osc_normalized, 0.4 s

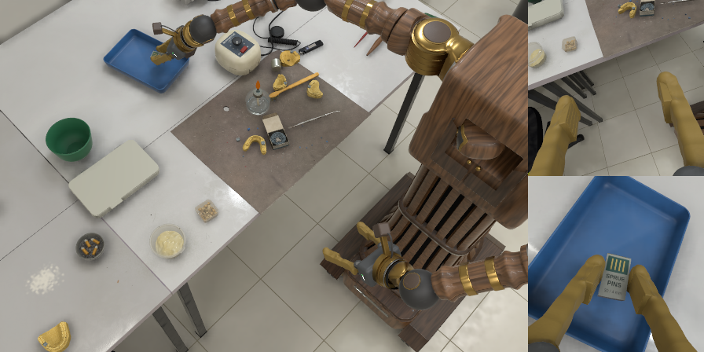R 376 -867 61, 34 -62 -71, -88 -48 0, 25. L 491 -84 208, -11 -81 -58, -99 13 0, 80. Camera 912 74 1272, -34 -33 -88, -70 71 1

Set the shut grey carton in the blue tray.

[-0.022, -0.001, -0.194, 0.000, 0.000, 0.000, 0.57, 0.000, 0.000, 0.000, 0.000, 0.000, 0.000, -0.60]
